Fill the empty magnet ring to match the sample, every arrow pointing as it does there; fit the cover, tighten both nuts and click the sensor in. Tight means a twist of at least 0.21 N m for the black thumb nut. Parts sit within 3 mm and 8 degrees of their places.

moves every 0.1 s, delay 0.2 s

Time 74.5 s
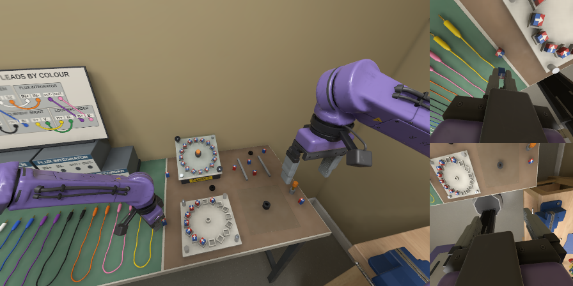C536 R559574319500600500598500521094e625549277 L451644321499600500578501438015e409536274

L568498486500527499500e538506519
L569498487500526499500e541508518
L568498487500524499500e542510517
L561502488500523499500e539512515
L551505490500521500500e534514513
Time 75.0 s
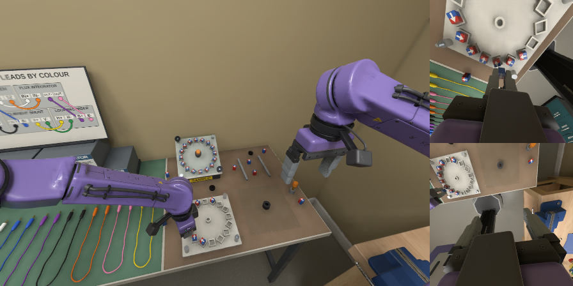C536 R559574319500600500598500521094e625549277 L482643315499600500545500411015e424538282

L533511494500515500500
L517513497
L505511499
hold
hold
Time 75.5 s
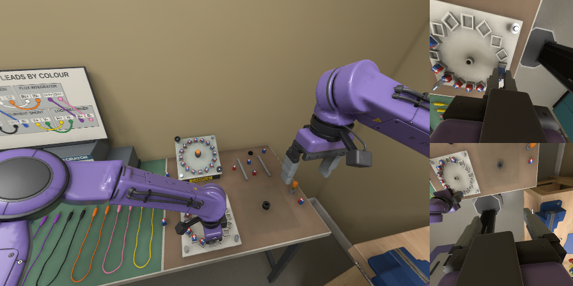C536 R559575319500600500598500521094e625549277 L501646311499600500520500402015e437543287

hold
hold
L501501501
L502503501
L502505501
L501506500
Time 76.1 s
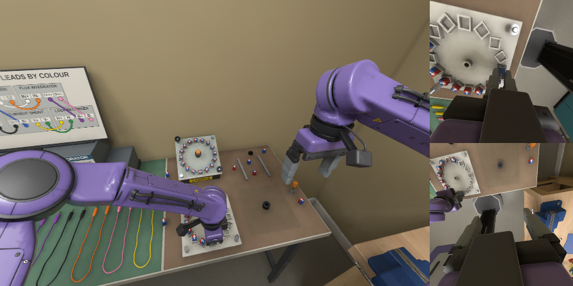C536 R559574319500600500598500521094e625549277 L501647311499600500520500402015e437544287

L501509500
L501511500500500499500
L501513501
L501514501
hold
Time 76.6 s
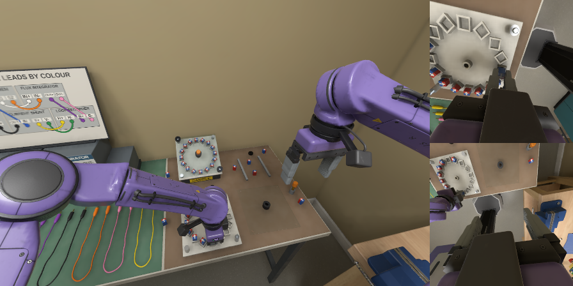C536 R559574319500600500598500521094e626549277 L502648312499600500520500402015e439544289

hold
hold
hold
hold
L501500501
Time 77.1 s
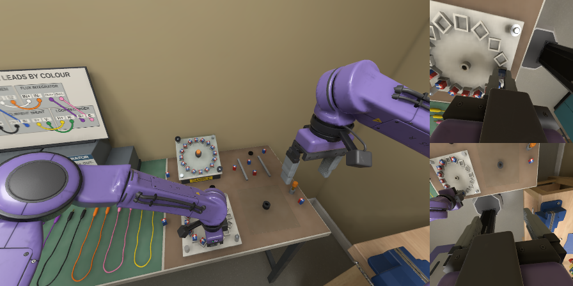C536 R559574319500600500598500521094e626549277 L502650312500600500520500402015e439546289

L501495501
L501492501
L501489501
hold
hold
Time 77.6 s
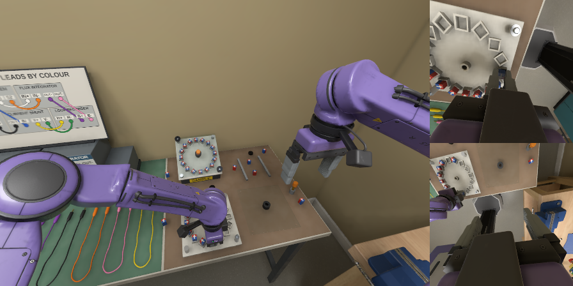C536 R559574319500600500598500521094e625549277 L502650311500600499520500402015e439545288

hold
hold
hold
hold
L500501500
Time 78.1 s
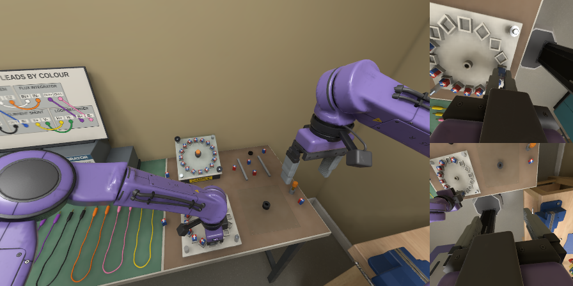C536 R559574319500600500598500521094e625549277 L502648312500600500520500402015e438544287

L500502500
L500504500
L500506500
L501508500
L501511500
L501512500
L501514500
hold
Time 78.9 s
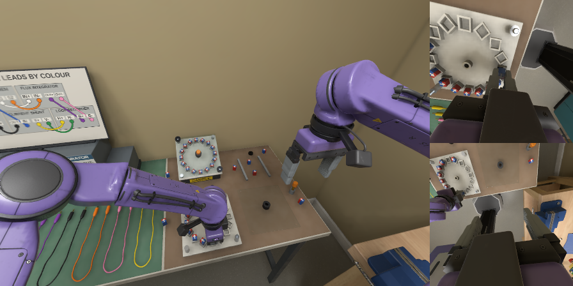C536 R559574319500600500598500521094e626549277 L502648312500600500520500402015e439544288

L501504501
hold
hold
hold
L501499501e497502500
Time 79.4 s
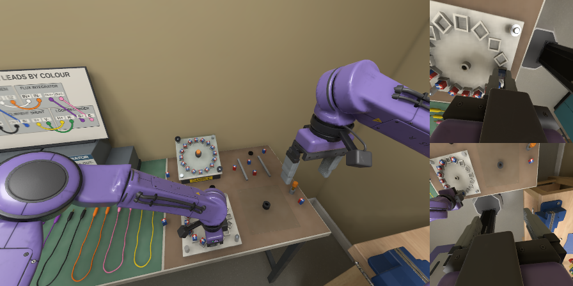C536 R559574319500600500598500521094e626549277 L502650312500600500520500402015e439545289

L501495501
L501491501
L501489501
L501491501
hold
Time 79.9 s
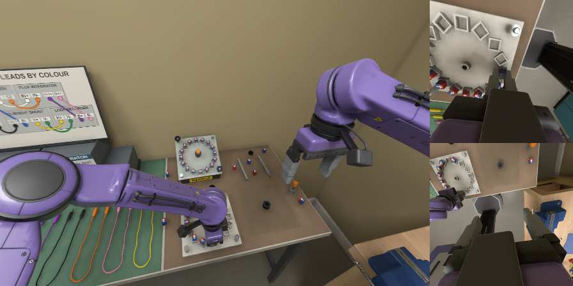C536 R559574319500600500598500521094e625549277 L502649311500600499520500402015e438545288

hold
hold
hold
hold
L500501499
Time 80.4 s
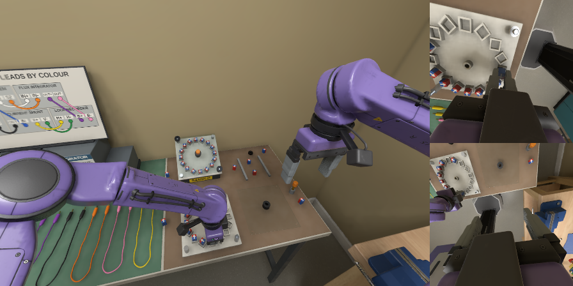C536 R559574319500600500598500521094e625549277 L502647312500600500520500402015e438544287

L500502499
L500504500
L500505500
L500508500
L501510500
L501512500
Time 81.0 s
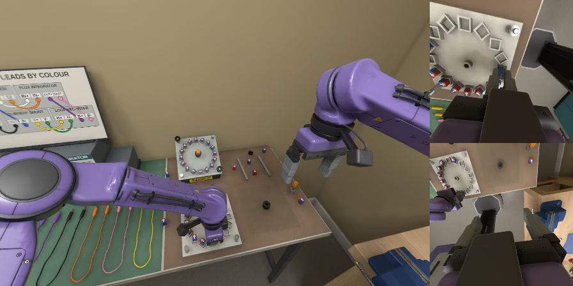C536 R559574319500600500598500521094e625549277 L502648312500600500520500402015e438544288

L501510501
hold
L501504501
hold
hold
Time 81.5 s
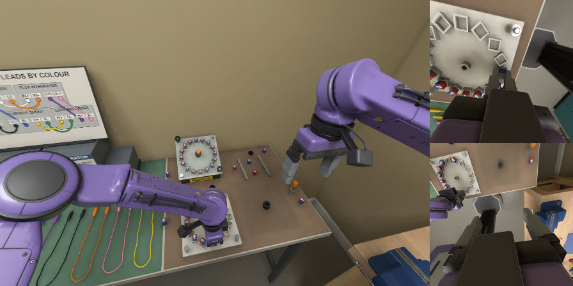C536 R559574319500600500598500521094e625549277 L502650312500600500520500402015e439545288

L501499501
L501494501
L501491501
L501489501
hold
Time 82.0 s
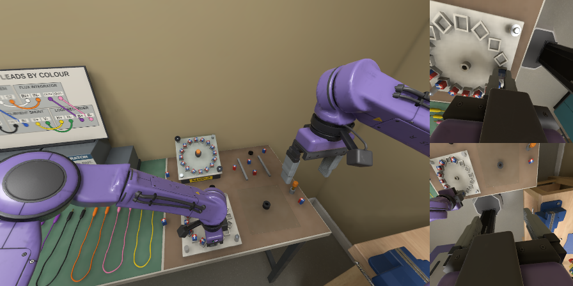C536 R559574319500600500598500521094e625549277 L502649311500600500520500402015e439545288

L501495501
hold
L500499500
hold
hold
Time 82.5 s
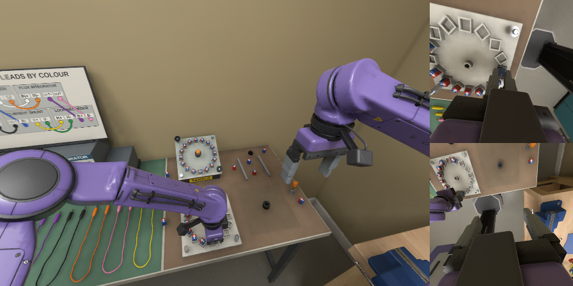C536 R559574319500600500598500521094e625549277 L502647312500600500520500402015e438543287

hold
L500501500
L500503500
L500505500
L500506500
L500508500e500507503
L500510500e500509504
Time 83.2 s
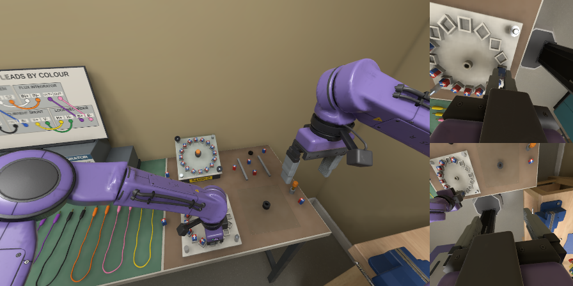C536 R559574319500600500598500521094e625549277 L502647312500600500520500402015e438543287

L501512500
L501509501
hold
hold
hold
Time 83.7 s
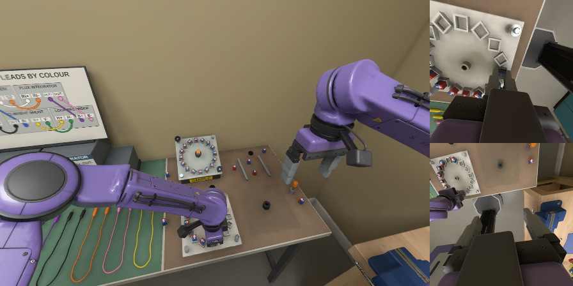C536 R559574319500600500598500521094e625549277 L502650311500600500520500402015e439546288

hold
L501499501
L501495500
L501491500
L501489500
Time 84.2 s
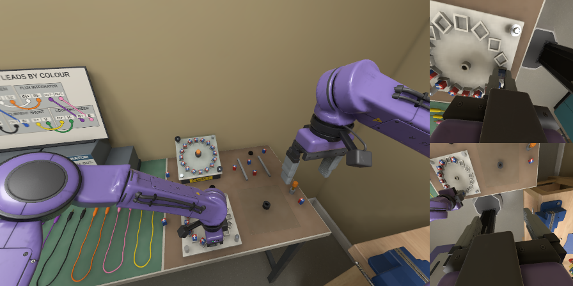C536 R559574319500600500598500521094e625549277 L502650312500600500520500402015e439546289

L501491500
hold
hold
hold
hold
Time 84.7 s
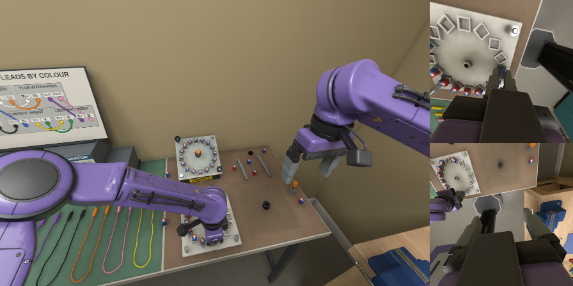C536 R559574319500600500598500521094e625549277 L502647311500600500520500402015e438544288

L499500500
L498500500
L498501500
L499503500
L499505500
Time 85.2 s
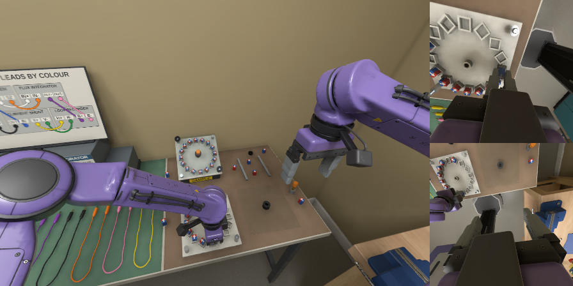C536 R559574319500600500598500521094e625549277 L501647311500600500520500402015e437544287

L500507500
L499507500
L500507500
hold
hold
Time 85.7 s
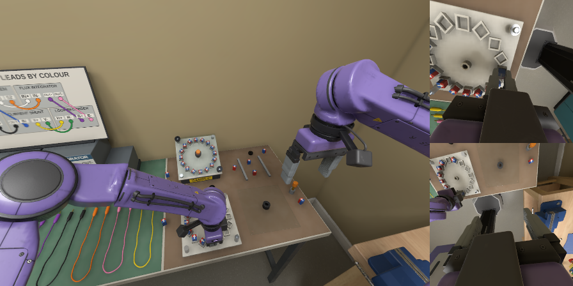C536 R559574319500600500598500521094e625549277 L501649311500600500520500402015e438544288

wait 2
R499501500
R495503499498498500500
R487509496494495500500e493489505
R477515493489491501500e487479508
R468523491485489501500e480470511
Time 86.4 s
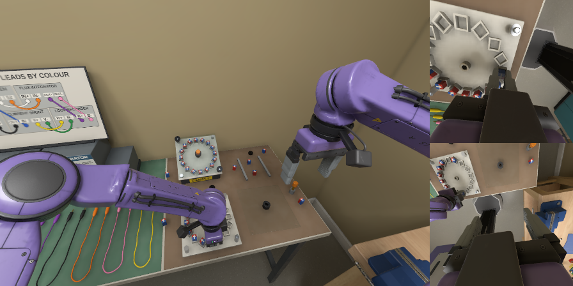C536 R559575319500600500598500521094e625549277 L501650311500600500520500402015e438545288

R462530492482488502500e473463513
R462537495482490503500e466458512
R465543501485492505500e460454509
R474546510490495506500e456452504
R486547521497499506500e452453500
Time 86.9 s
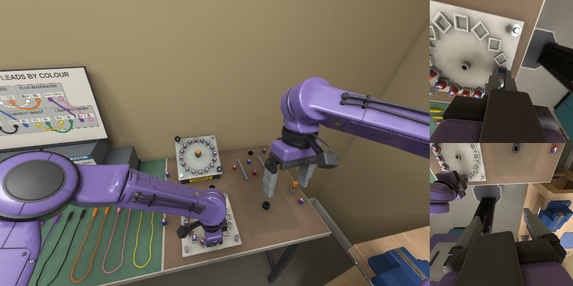C536 R547584316501598479594507534094e616537282 L501650311500600500520500402015e438545288

R500544534504501504500e450455495
R515538545511503502500e450459491
R527529552517502500500e452464488
R536518554520502498500e457470486
R539508549521501496500e464476486
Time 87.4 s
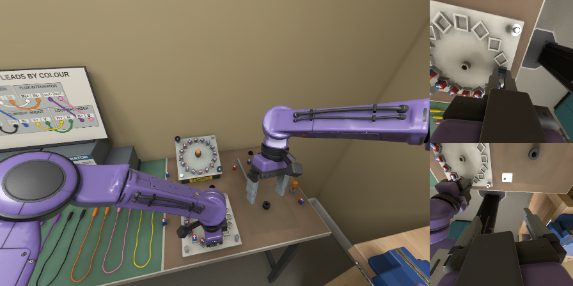C536 R541603324496596473592514536094e597518282 L501650311500600500520500402015e438545288

R535501540518500496500e471483487
R525498527513500496500e481489490
R514498515e489494494
Re495497497
hold
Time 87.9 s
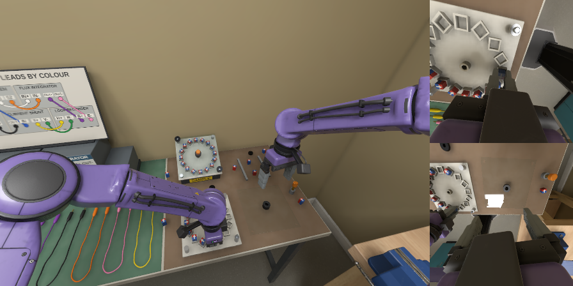C536 R555607343499600497593502537094e583509277 L501650311500600500520500402015e438545288

hold
hold
R510510502500499500460 L500500500500500500510
R522520505500498500460 L500498500500500500506
R535533508500497500460 L500490500
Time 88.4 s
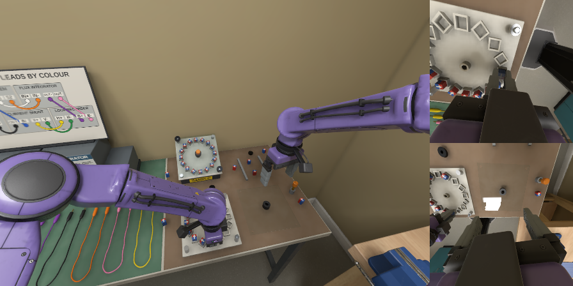C536 R556607344500600500593500537094e582509277 L501650311500600500520500402015e438545288

R543540510501496500476 L498480500500498500500
R547544510501496500500 L484475499500491500500e482481490
R548545510501496500500 L466475497500482500540e472476485
R547545510500496500500 L448480494500473500540e461473479
R546546510500496499500 L437483492500468500540e457472474
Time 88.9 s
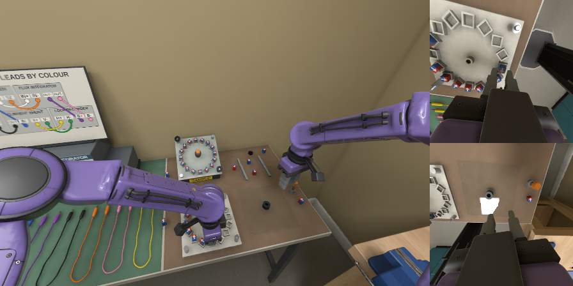C536 R571621348500600500591500542031e587514282 L499644311500600500525500403021e436542286

R546546510501496499500 L431485492500465500533e455474469
R545546509501497499500 L429486492499464501500e455476466
R539541508501497500500 L429487492499463501500
R530534506501497500500 L428487492499462501500
R518521504 L428487492500461500500e461483457
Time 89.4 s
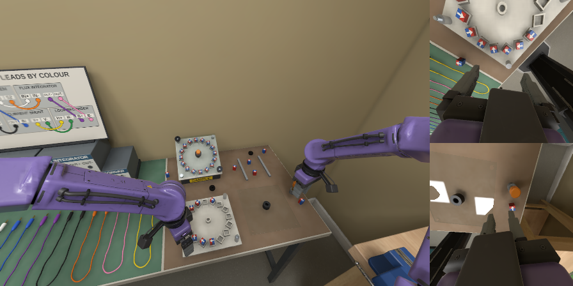C536 R590639352500600500589500546031e598526291 L474637308500600501565500424094e419531276

R508510502 L428487491500461500500e463486455
L428487491499461500500e465490454
L427487491499462501500e470492454
L428488492499463501500e473495455
L430489492499465501500e477496457
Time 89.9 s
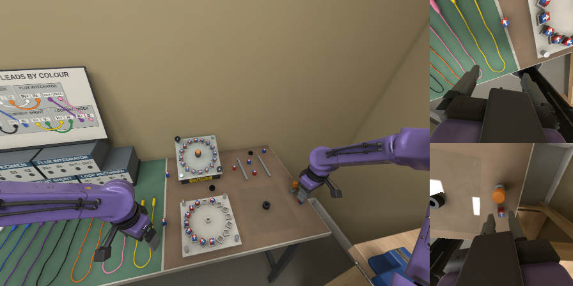C536 R596647353500600500588500548031e602532294 L445632305501600501595499468094e403524258

L439494493500467501500e484497466
L450498494500470501500e491498476
L468501496500479501500
hold
hold
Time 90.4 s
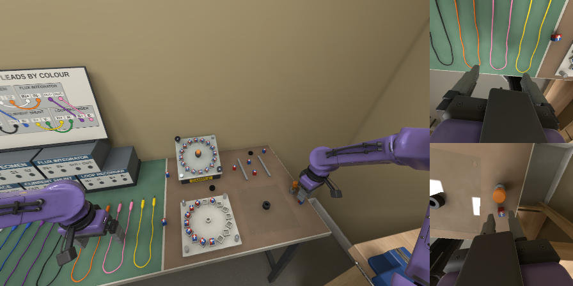C536 R596647353500600500588500548031e602532294 L420629302501600501599499515094e394523242

hold
hold
hold
R501507498500501500500
R502514497500502500500
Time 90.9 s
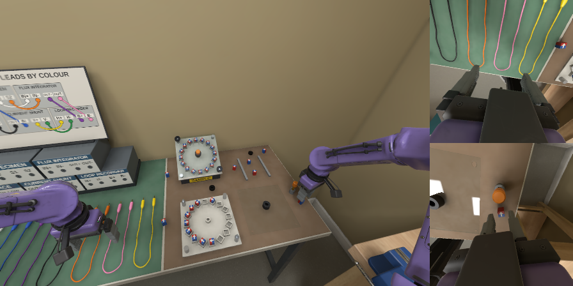C536 R596647353500600500588500548031e601532294 L417629302500600500598500521094e393522240

R502520497
R501519498
R500513499500501500500
R500507499500501500469
hold
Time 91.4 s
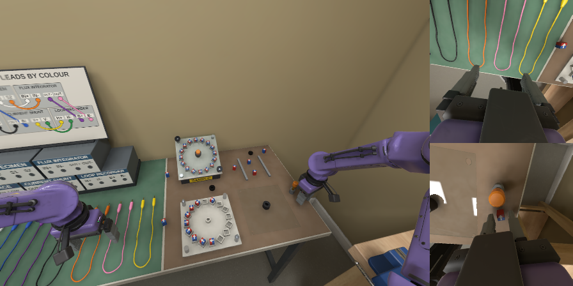C536 R596652352500600500588500547031e601535296 L417629302500600500598500521094e393522240

R500500500500500500500
hold
R500499500
R499493500
R497485499500498500500
R488476495500490500500
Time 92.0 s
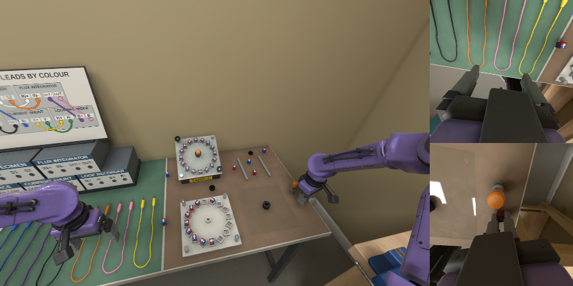C536 R597653352500600500589500546015e601536296 L417629302500600500598500521094e393522240

R477472490500481500500e500481484
R462476483500473500500e497481486
R452484479500468500500e493483490
R445492476500465500500e489487496
R443496476500464500500e487490500
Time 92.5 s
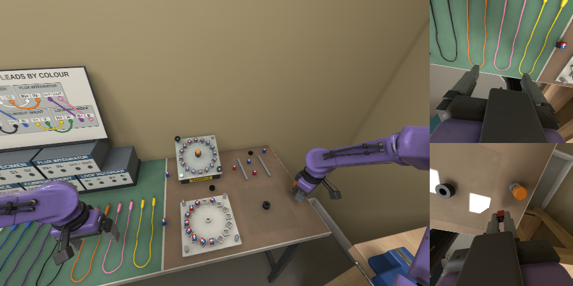C536 R589644349500600501577500564015e601530292 L417629302500600500598500521094e393522240

R441498476500462500500e487493503
R441498476500461500500e486495505
R442499475499460500500
R442499475499460500500
R442499475499460500500
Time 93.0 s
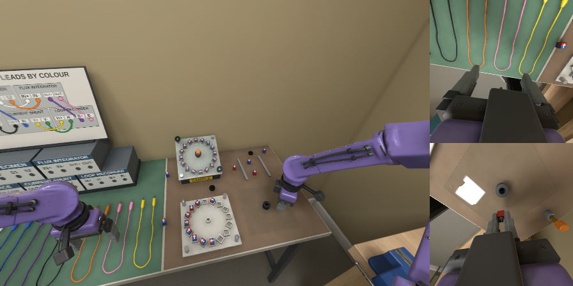C536 R565643339500600501534499594015e596525292 L417629302500600500598500521094e394522240

R442499476500460501500
R442499475500460501500
R442499476500460501500e479504513
R442499475500461500500e476505514
R442499476500462501500e474506515
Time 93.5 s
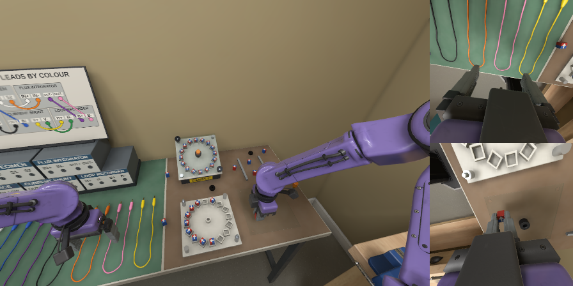C536 R542643329501600500478500598015e587524296 L417629302500600500598500521094e394522240

R442499475500463501500e469506515
R444501476500465501500e467508515
R449504478500467500500
R458507482500470501500
R473511489500479501500
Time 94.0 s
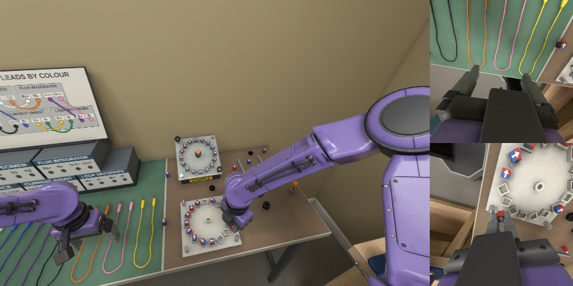C536 R520643320501600501435500576015e575526302 L417629302500600500598500521094e394522240

R487513495
R496511499
hold
R500502500500500500500
hold
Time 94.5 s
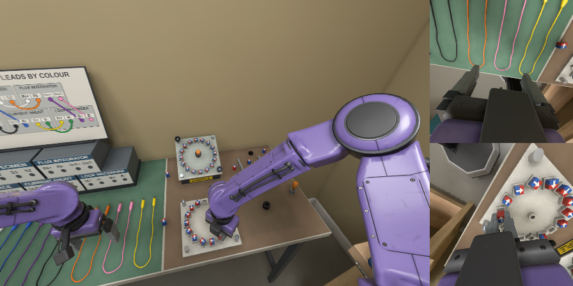C536 R509647315500600500416500555015e566530306 L417629302500600500598500521094e394522240

hold
R500502500
R500504499
R500506499
R499506499
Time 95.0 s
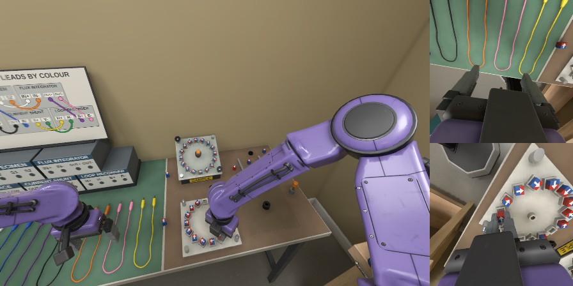C536 R509647315500600500416500555015e566531306 L417629302500600500598500521094e394522240

R499507500
R500507500
R500507500
R500509500
hold
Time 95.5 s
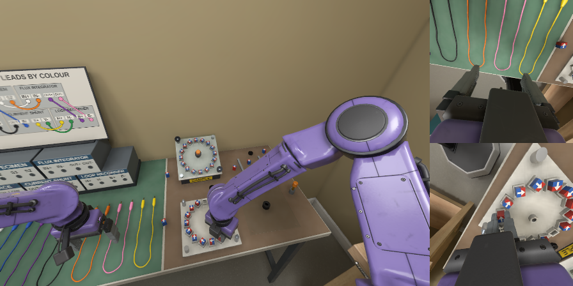C536 R509650315500600500416500555015e564532307 L417629302500600501598500521094e393522241

hold
hold
R500500500500500500510
R500500500500500500506
R500499500
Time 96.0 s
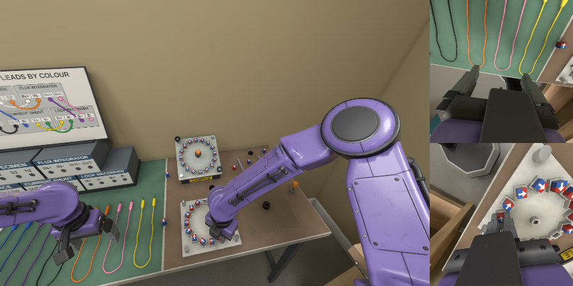C536 R509652315500600500416500555017e563533307 L417629302500600500598500521094e393522240

R500490500
R498480500500501500500
R486477503499504501500
R471482508498507501510
R454490513497511502500e476511506
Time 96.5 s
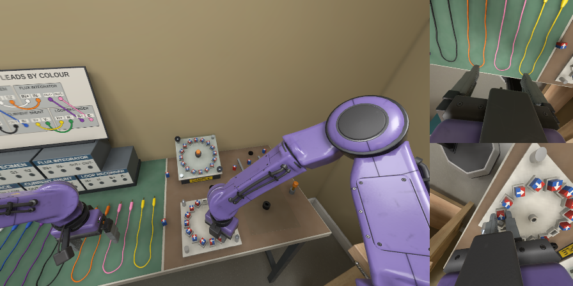C536 R509648315500600500417500555021e564531306 L417629302500600500598500521094e394522240

R443495516497513502500e467517509
R437498517497515503500
R436499517497515503500
R436500517498515503500
R436501518498515503500
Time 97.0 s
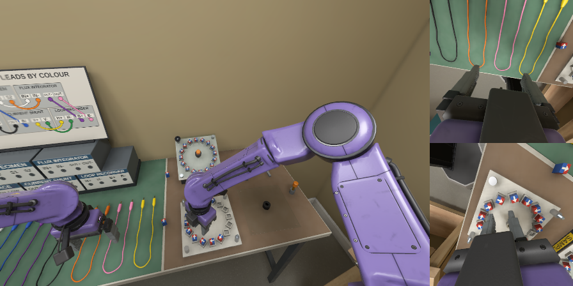C536 R489644320498600497427500568031e556535308 L417629302500600500598500521094e394522240

R436502518498515504500
R438503518498515504500
R447505515498514504500
R458506512499513503500
R475505507500509503500
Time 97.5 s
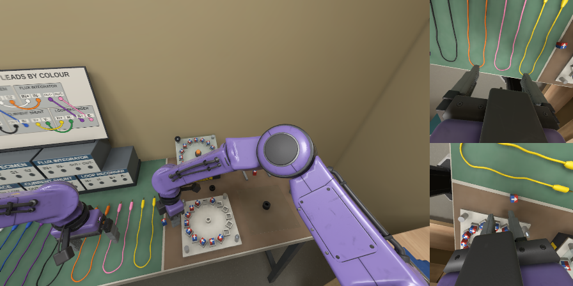C536 R463645327493600494443501582031e537545308 L417629302500600500598500521094e394522240

R488503504
hold
hold
hold
hold
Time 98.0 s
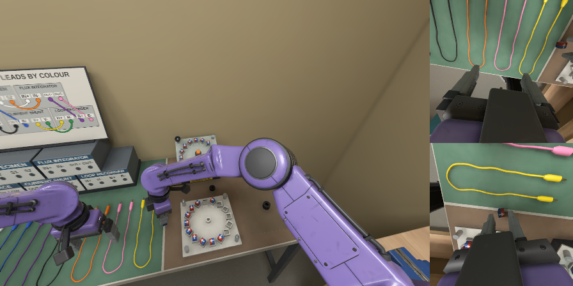C536 R455647330489599494451500587031e529552307 L417629302500600500598500521094e394522240

R500507499500501500500
R500514499500503500500
R500519499
R500519500
R500513500
R500507500500500500469
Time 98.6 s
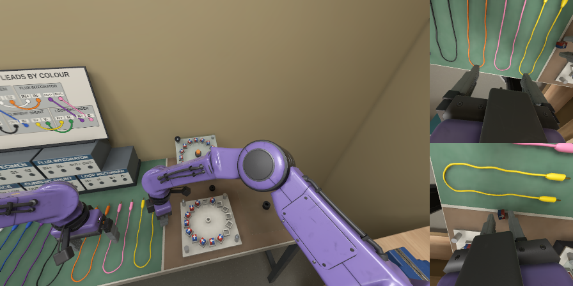C536 R454650329489599494453500588031e529553307 L417629302500600500598500521094e394522240

hold
hold
hold
R501499500
R501493500e504497501
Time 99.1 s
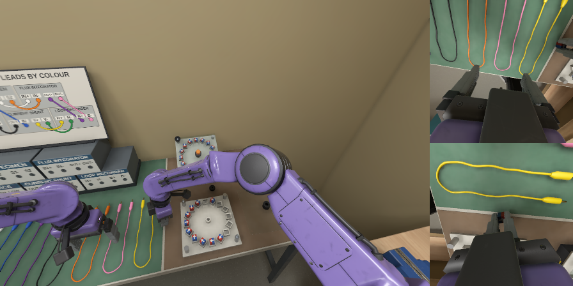C536 R454653329489599494453500588015e528555307 L417629302500600500598500521094e394522240

R501485500500502500500e506492501
R506476500500510500500
R512471501500519500500
R525473502500527500500
R535478504500532500500
R544485504499535500500
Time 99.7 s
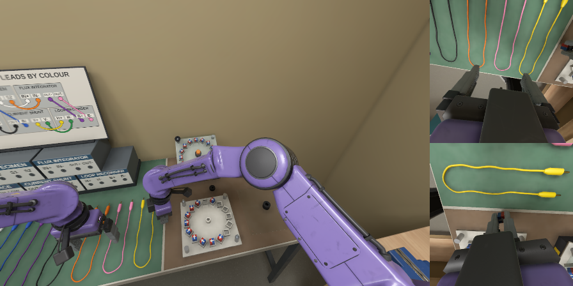C536 R456647329489599496461500592015e531550307 L417629302500600500598500521094e394522240

R548491505499537500500
R549496505499538500500
R549498505500539499500
R549499504500540499500
R550499504500540499500
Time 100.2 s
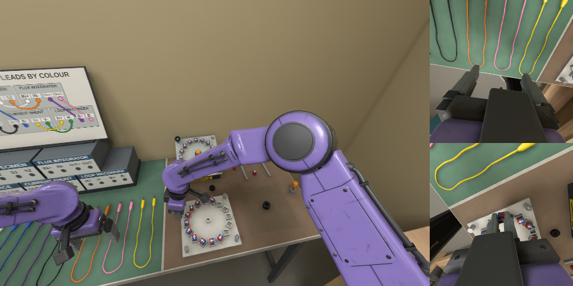C536 R472641331487599501509500600015e539534303 L417629302500600500598500521094e393522240

R550500504500540500500
R550500505499540500500
R550501505499539500500
R550501505499538500500
R549502504500537499500
